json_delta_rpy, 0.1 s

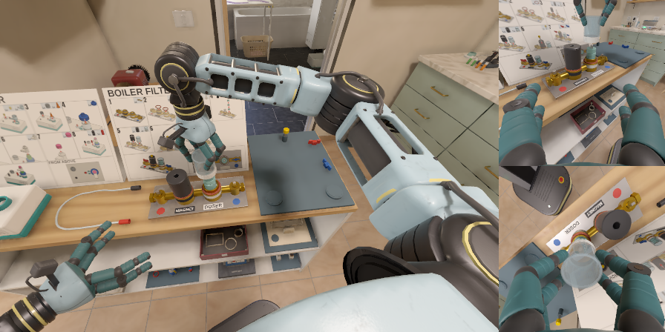R 483 -83 182, 0 0 -100, 83 56 0, 37, tips 19 -26 131, 19 26 130, -19 27 130, -19 -27 131. L 380 147 99, 50 -81 -31, -85 -52 0, 112, tips 19 66 131, 19 -66 131, -19 -66 131, -19 66 131. Base. Head -27 49. Camera 122 -35 542, 59 -30 -75, -45 -89 0

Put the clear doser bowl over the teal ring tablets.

{"right": {"position": {"x": 0.1, "y": 0.6, "z": -13.7}, "rotation": {"roll": 0.0, "pitch": -0.1, "yaw": 0.6}, "grip": 0.19}}
